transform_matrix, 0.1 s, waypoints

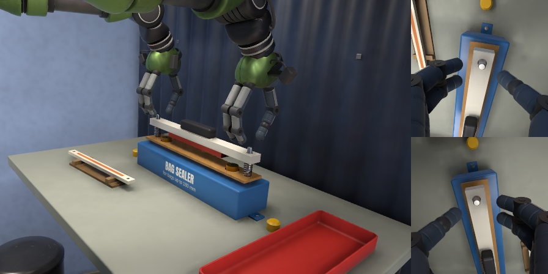R 566 -154 157, -6 0 -100, -100 8 6, 41, tips 0 -30 146, 12 28 146, -12 28 147. L 569 138 146, -6 0 -100, 100 6 -6, 41, tips 0 30 146, 12 -28 147, -12 -28 147. Base. Camera 83 -554 313, 66 71 -26, 74 -67 7
right matrix: -0.080 -0.995 -0.056 0.566 -0.997 0.080 0.001 -0.154 0.004 0.056 -0.998 0.157; gripper: 0.041; thumb: 0.000 -0.030 0.146; index: 0.012 0.028 0.146; middle: -0.012 0.028 0.147
left matrix: -0.063 0.996 -0.059 0.569 0.998 0.063 0.000 0.138 0.004 -0.059 -0.998 0.146; gripper: 0.041; thumb: 0.000 0.030 0.146; index: 0.012 -0.028 0.147; middle: -0.012 -0.028 0.147
base: 0.000 0.000 0.000

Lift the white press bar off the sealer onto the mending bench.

right matrix: -0.084 -0.995 -0.060 0.568 -0.996 0.084 0.005 -0.124 0.000 0.060 -0.998 0.161; gripper: 0.042
left matrix: -0.066 0.996 -0.062 0.570 0.998 0.066 -0.004 0.106 0.000 -0.063 -0.998 0.145
base: -0.001 0.000 0.000
